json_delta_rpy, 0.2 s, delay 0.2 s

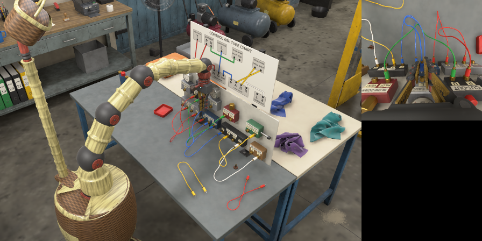R 753 -133 230, 0 -1 -100, 22 98 -1, 11. Base. Camera -584 -1046 1394, 61 50 -61, 62 -78 -2

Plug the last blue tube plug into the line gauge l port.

{"arm": {"grip": 0.00}}
